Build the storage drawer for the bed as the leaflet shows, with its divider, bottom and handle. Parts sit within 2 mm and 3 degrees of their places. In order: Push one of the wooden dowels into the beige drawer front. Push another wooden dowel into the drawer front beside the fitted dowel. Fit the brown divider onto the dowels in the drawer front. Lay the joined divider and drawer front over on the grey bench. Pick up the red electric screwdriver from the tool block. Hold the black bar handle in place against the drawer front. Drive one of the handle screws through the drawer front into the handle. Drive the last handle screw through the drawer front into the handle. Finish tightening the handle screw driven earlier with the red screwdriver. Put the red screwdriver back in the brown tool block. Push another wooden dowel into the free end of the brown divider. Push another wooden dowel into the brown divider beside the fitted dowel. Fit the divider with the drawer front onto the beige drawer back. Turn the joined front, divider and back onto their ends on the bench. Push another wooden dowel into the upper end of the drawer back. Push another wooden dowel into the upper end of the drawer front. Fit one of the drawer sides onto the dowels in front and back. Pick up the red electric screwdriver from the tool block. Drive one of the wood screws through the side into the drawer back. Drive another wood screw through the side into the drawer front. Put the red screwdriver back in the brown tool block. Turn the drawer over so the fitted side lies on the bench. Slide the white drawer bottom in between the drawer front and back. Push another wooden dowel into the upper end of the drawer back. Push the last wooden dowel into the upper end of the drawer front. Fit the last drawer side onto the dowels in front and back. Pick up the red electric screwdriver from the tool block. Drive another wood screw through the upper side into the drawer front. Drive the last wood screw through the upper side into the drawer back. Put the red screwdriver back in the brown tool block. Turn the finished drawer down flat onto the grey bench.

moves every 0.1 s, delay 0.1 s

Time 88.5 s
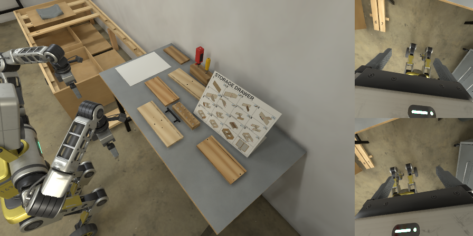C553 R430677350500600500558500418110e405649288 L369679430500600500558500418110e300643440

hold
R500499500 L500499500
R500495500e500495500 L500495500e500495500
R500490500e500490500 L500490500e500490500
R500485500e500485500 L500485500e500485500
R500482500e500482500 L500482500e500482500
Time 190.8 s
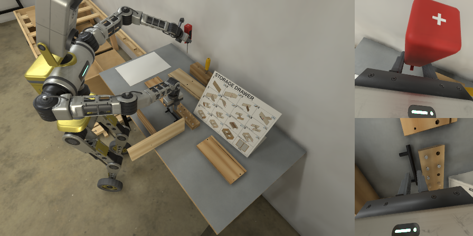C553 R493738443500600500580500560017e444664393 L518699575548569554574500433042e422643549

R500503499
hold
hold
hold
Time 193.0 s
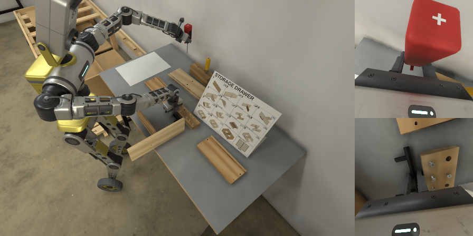C553 R493748443500600500581500559017e441670397 L518699575548569554574500433042e422643549

R500501500500500500500
hold
R500500500
R500496500
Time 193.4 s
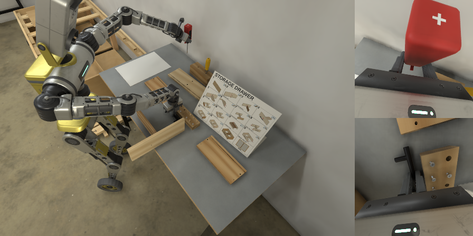C553 R493748443500600500581500559011e441670397 L518699575548569554574500433042e422643549

R500490500
R499479498500501500500e509484488
R497470496500503501500e510477481
R494462488500508502500e512473471
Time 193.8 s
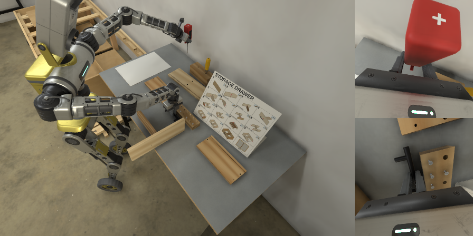C553 R492742442500600500581500558011e444664392 L518699575548569554574500433042e422643549

R489457481500513503500e511471462
R484454473500519504500e508468454
R480453467500524504500
R477455463500527505500
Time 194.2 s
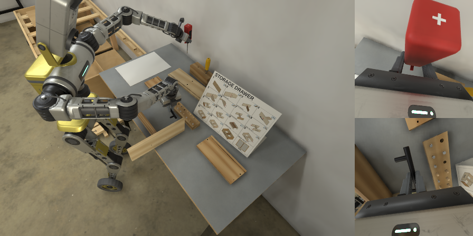C553 R487724434496600501592503539011e448651373 L518699575548569554574500433042e422643549

R476457461500529505500
R475460459500530505500
R474463457500531504500e484477449
R474468455499533504500e479478450
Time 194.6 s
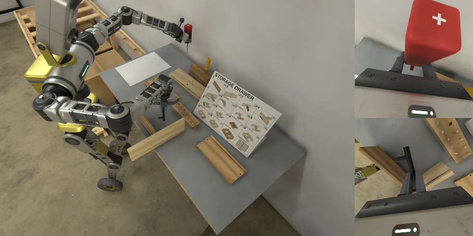C553 R477707417491600504600509498011e443641351 L518699575548569554574500433042e422643549

R473472453498534503500e474480451
R473478452498534503500e470485452
R473484452498534502500e466489454
R473491452498535502500
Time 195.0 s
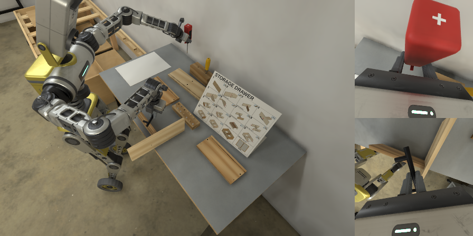C553 R466696397490599506586511451011e431634330 L518699575548569554574500433042e422643549

R473497452498535501500
R474504451497535500500
R474510451497534500500
R474517451497534499500
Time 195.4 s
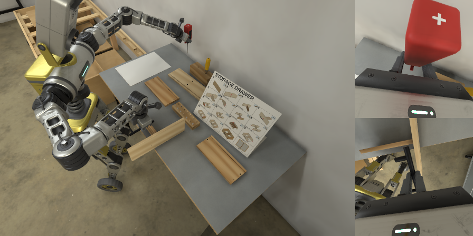C553 R455696377494600507551509414011e412636313 L518699575548569554574500433042e422643549

R474522452496533498500
R475527456496531498500
R479529461496527498500
R485525471497520499500
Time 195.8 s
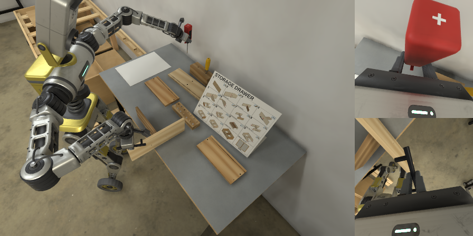C553 R444706357499600504506504400011e391644304 L518699575548569554574500433042e422643549

R490517482498512499500
R495508492499506499500
R499503497
R500500499
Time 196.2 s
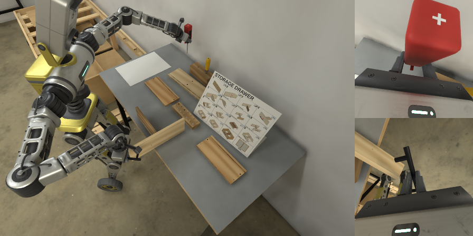C553 R440712350501600502490502401011e386646302 L518699575548569554574500433042e422643549

hold
R500499500
B500500504
B500500511
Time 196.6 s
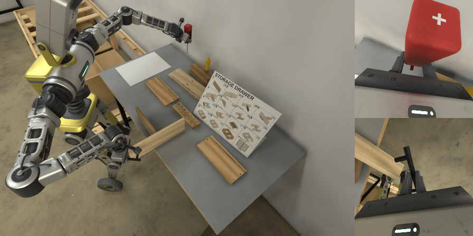C553 R441712350501600502490502400011e386646303 L518699575548569554575500433042e421643549

B500500519
B499500526
L499499501 B499500534
B499500542
